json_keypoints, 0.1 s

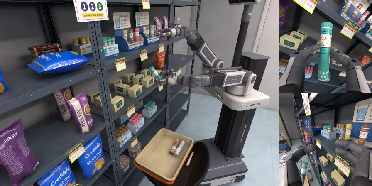R 643 1 1527, 98 21 0, 21 -98 0, 46, tips 0 -32 130, 12 31 130, -12 31 130. L 676 167 1287, 62 -78 -7, -67 -58 46, 23, tips 0 19 145, 12 -20 146, -12 -21 146. Camera 971 1102 1657, -16 -88 -45, -98 20 -4
{"right": {"points": [525.9, -24.2, 1526.6, 636.5, 32.8, 1526.9, 650.1, -31.7, 1527.0], "thumb": [0.0, -32.3, 129.6], "index": [11.5, 30.8, 130.5], "middle": [-11.5, 30.8, 130.5]}, "left": {"points": [601.2, 260.1, 1294.7, 661.7, 154.3, 1296.3, 690.4, 179.0, 1276.8], "thumb": [0.0, 18.8, 145.0], "index": [11.5, -20.5, 146.5], "middle": [-11.5, -21.3, 146.3]}}

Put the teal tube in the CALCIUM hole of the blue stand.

{"right": {"points": [526.1, -24.3, 1526.5, 636.7, 33.1, 1526.8, 650.4, -32.1, 1526.9], "thumb": [0.0, -33.0, 130.3], "index": [11.5, 31.8, 130.8], "middle": [-11.5, 31.8, 130.8]}, "left": {"points": [613.2, 242.7, 1319.3, 665.9, 134.5, 1329.8, 687.6, 147.6, 1318.6], "thumb": [0.0, 0.4, 137.3], "index": [11.5, -5.3, 141.0], "middle": [-11.5, -6.5, 141.3]}}
